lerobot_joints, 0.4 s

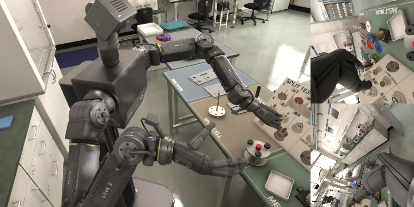R joints 15 54 19 142 48 -67 132, 476 -273 515, 69 73 4, 71 -65 -27, 81, tips 13 -10 103, 18 89 104, 3 90 105, -11 90 102, -24 88 86. L joints 95 36 -119 91 15 -36 30, 686 160 231, 71 41 -57, -50 86 0, 20, tips 13 -17 104, 13 -62 105, 5 -37 62, -8 -34 55, -18 -33 50. Torso joints 851. Base. Camera 453 -588 852, -31 74 -60, 94 32 -8
{"right_j1.pos": 15.4, "right_j2.pos": 53.9, "right_j3.pos": 19.0, "right_j4.pos": 141.6, "right_j5.pos": 48.4, "right_j6.pos": -67.0, "right_j7.pos": 131.9, "right_grip.pos": 100, "right_thumb_x.pos": 12.5, "right_thumb_y.pos": -10.4, "right_thumb_z.pos": 103.3, "right_index_x.pos": 17.8, "right_index_y.pos": 89.0, "right_index_z.pos": 104.3, "right_middle_x.pos": 3.3, "right_middle_y.pos": 89.6, "right_middle_z.pos": 105.3, "right_ring_x.pos": -10.5, "right_ring_y.pos": 89.9, "right_ring_z.pos": 102.2, "right_little_x.pos": -23.7, "right_little_y.pos": 87.8, "right_little_z.pos": 85.8, "left_j1.pos": 94.8, "left_j2.pos": 35.7, "left_j3.pos": -118.6, "left_j4.pos": 90.7, "left_j5.pos": 15.3, "left_j6.pos": -36.4, "left_j7.pos": 30.1, "left_grip.pos": 25, "left_thumb_x.pos": 12.8, "left_thumb_y.pos": -16.6, "left_thumb_z.pos": 104.2, "left_index_x.pos": 12.7, "left_index_y.pos": -61.7, "left_index_z.pos": 105.0, "left_middle_x.pos": 5.3, "left_middle_y.pos": -36.8, "left_middle_z.pos": 62.1, "left_ring_x.pos": -8.4, "left_ring_y.pos": -33.9, "left_ring_z.pos": 55.5, "left_little_x.pos": -18.1, "left_little_y.pos": -32.6, "left_little_z.pos": 49.7, "t1.pos": 850.6, "forward.pos": 0.0, "left.pos": 0.0, "turn_left.pos": 0.0}

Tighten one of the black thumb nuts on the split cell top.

{"right_j1.pos": 15.4, "right_j2.pos": 53.9, "right_j3.pos": 19.3, "right_j4.pos": 141.6, "right_j5.pos": 48.7, "right_j6.pos": -67.0, "right_j7.pos": 131.8, "right_grip.pos": 100, "right_thumb_x.pos": 12.5, "right_thumb_y.pos": -10.3, "right_thumb_z.pos": 103.3, "right_index_x.pos": 17.8, "right_index_y.pos": 89.0, "right_index_z.pos": 104.3, "right_middle_x.pos": 3.3, "right_middle_y.pos": 89.6, "right_middle_z.pos": 105.3, "right_ring_x.pos": -10.6, "right_ring_y.pos": 89.9, "right_ring_z.pos": 102.2, "right_little_x.pos": -23.7, "right_little_y.pos": 87.8, "right_little_z.pos": 85.8, "left_j1.pos": 94.2, "left_j2.pos": 32.4, "left_j3.pos": -117.2, "left_j4.pos": 93.5, "left_j5.pos": 14.4, "left_j6.pos": -37.7, "left_j7.pos": 29.7, "left_grip.pos": 25, "left_thumb_x.pos": 13.2, "left_thumb_y.pos": -16.7, "left_thumb_z.pos": 104.4, "left_index_x.pos": 12.3, "left_index_y.pos": -61.3, "left_index_z.pos": 105.0, "left_middle_x.pos": 5.3, "left_middle_y.pos": -36.9, "left_middle_z.pos": 62.2, "left_ring_x.pos": -8.4, "left_ring_y.pos": -34.0, "left_ring_z.pos": 55.6, "left_little_x.pos": -17.9, "left_little_y.pos": -32.7, "left_little_z.pos": 49.8, "t1.pos": 850.5, "forward.pos": 22.6, "left.pos": -8.8, "turn_left.pos": 4.2}
